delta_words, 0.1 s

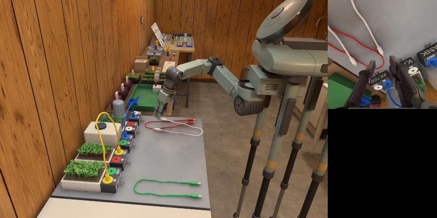R -11 642 1205, -28 96 8, -62 -12 -78, 34. Base. Camera 751, 1 45 89, 100 -2 0

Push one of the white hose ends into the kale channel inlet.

R right 9 down 9 near 2 tipaway 4 ccw 18 tipright 3 B500500500
